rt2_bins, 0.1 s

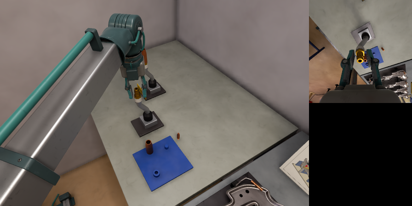R 262 -931 180, 0 0 -100, -81 -58 0, 33. Base. Camera -78 -559 623, 42 -57 -71, -84 -53 -7

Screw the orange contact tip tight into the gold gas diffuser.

0 127 128 138 128 128 139 166 128 128 128
